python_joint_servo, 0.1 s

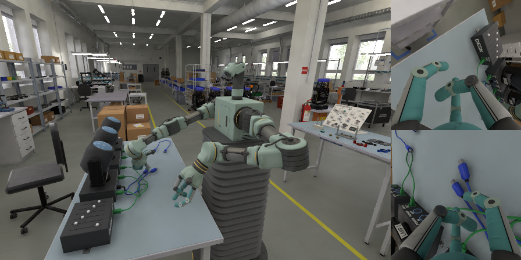R joints 73 -8 -86 30 111 -145 22, 573 -135 917, -19 -62 -76, 23 73 -64, 36, tips 0 29 102, 21 13 147, -21 12 147. L joints 89 82 -103 132 63 -68 -96, 473 383 1019, 65 0 -76, 76 0 65, 36, tips 0 -28 102, 22 -12 147, -21 -13 147. Torso joints 438. Base. Camera 588 1050 1505, -27 -92 -29, -96 28 1
right.servo_j([1.278, -0.135, -1.501, 0.519, 1.942, -2.539, 0.381])
right.gripper.move(0.036)
right.move_thumb(0.000, 0.029, 0.102)
right.move_index(0.021, 0.013, 0.147)
right.move_middle(-0.021, 0.012, 0.147)
left.servo_j([1.558, 1.426, -1.798, 2.304, 1.091, -1.186, -1.683])
left.gripper.move(0.036)
left.move_thumb(0.000, -0.028, 0.102)
left.move_index(0.022, -0.012, 0.147)
left.move_middle(-0.021, -0.013, 0.147)
torso.move(0.438)
base.move(0.000, 0.000, 0.000)

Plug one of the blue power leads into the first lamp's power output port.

right.servo_j([1.233, -0.028, -1.515, 0.686, 1.965, -2.549, 0.463])
right.move_thumb(0.000, 0.028, 0.101)
right.move_index(0.022, 0.013, 0.147)
left.move_thumb(0.000, -0.029, 0.102)
left.move_index(0.021, -0.013, 0.147)
left.move_middle(-0.022, -0.013, 0.147)
